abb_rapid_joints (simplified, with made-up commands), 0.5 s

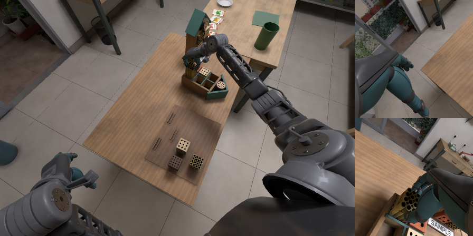R joints 20 43 2 71 55 -62 -26, 587 -549 142, 2 0 -100, 99 15 1, 49, tips 15 14 124, 24 78 125, 6 78 125, -10 42 56. L joints 15 -3 -19 136 -11 -115 12, 439 130 318, 0 0 -100, -100 0 0, 96, tips 15 12 123, 21 -106 124, 4 -106 125, -13 -107 122. Torso joints 413. Base. Camera 202 -43 794, 29 -30 -91, -71 -70 0
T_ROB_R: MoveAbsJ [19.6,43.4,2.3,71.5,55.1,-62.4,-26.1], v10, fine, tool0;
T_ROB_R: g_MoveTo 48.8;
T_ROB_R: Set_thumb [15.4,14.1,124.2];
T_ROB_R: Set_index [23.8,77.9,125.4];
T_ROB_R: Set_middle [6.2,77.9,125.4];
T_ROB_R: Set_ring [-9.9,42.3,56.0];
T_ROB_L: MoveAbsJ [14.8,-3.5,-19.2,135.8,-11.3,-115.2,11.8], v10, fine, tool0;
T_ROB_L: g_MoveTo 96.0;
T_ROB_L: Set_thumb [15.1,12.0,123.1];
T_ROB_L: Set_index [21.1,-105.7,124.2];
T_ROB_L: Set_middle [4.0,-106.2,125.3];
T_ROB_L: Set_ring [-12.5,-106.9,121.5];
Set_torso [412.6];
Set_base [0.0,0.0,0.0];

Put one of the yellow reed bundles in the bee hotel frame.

T_ROB_R: MoveAbsJ [19.5,43.1,2.2,70.9,55.1,-61.8,-26.5], v20, fine, tool0;
T_ROB_R: g_MoveTo 34.0;
T_ROB_R: Set_thumb [16.2,29.0,122.2];
T_ROB_R: Set_index [23.5,69.6,124.5];
T_ROB_R: Set_middle [6.6,70.7,123.3];
T_ROB_R: Set_ring [-9.9,41.5,56.3];
